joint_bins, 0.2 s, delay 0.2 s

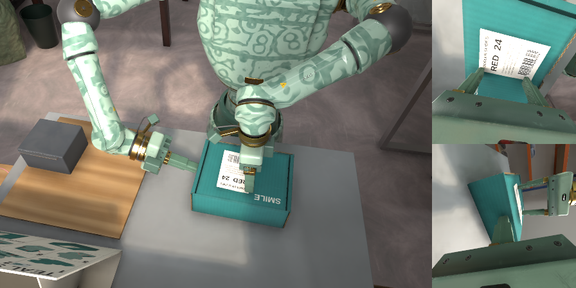R joints 105 39 -140 83 -135 -59 150, 532 -130 865, 4 95 -30, 2 30 95, 0. L joints 117 1 -122 75 135 -82 -4, 542 14 892, 3 8 -100, -100 5 -3, 83. Torso joints 258. Base. Camera 1025 -32 1557, -64 -6 -77, -14 99 4

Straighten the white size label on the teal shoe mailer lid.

128 128 128 128 128 128 128 0 125 117 131 117 132 124 131 192 128 128 128 128
